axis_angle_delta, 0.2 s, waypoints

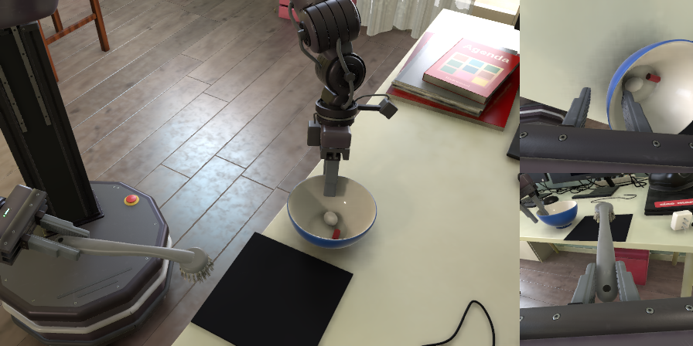R 552 4 854, 60 74 -29, 76 -64 -7, 24. L 598 438 821, 24 -15 -96, 81 -52 29, 40. Camera 1112 22 1474, -63 34 -70, 47 88 0

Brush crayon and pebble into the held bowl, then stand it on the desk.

right position: 0.0 0.0 0.0; rotation: 0.75 -0.65 -0.14 0.1; gripper: 0.0
left position: -0.1 0.1 0.5
